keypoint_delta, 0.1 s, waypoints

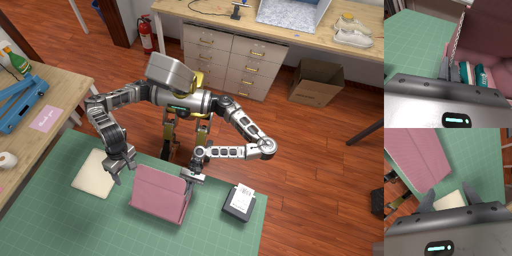R -251 786 227, -2 95 -32, -50 -28 -82, 66. L -26 966 176, -30 37 -88, -95 -1 32, 2. Base. Camera 1917, 0 88 48, 100 0 0

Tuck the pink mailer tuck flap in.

R531498479484502524502509512 L500500500503500498495500501 B500500500
